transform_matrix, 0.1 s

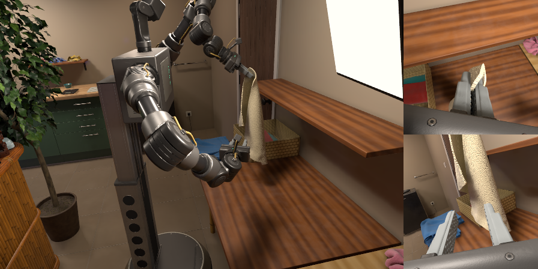R 441 -213 352, 29 96 1, 96 -29 0, 39. L 514 5 584, 78 -5 -63, -22 -96 -18, 3. Base. Camera 339 -1200 822, -5 92 -40, 100 2 -6
right matrix: 0.001 0.958 0.287 0.441 -0.008 -0.287 0.958 -0.213 1.000 -0.004 0.007 0.352; gripper: 0.039
left matrix: 0.592 -0.216 0.776 0.514 -0.278 -0.959 -0.055 0.005 0.756 -0.184 -0.628 0.584; gripper: 0.003
base: 0.000 0.000 0.000

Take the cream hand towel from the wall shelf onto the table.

right matrix: -0.009 0.919 0.393 0.433 -0.029 -0.394 0.919 -0.182 1.000 -0.003 0.031 0.359; gripper: 0.035
left matrix: 0.593 -0.217 0.776 0.514 -0.278 -0.959 -0.056 0.005 0.756 -0.183 -0.629 0.585
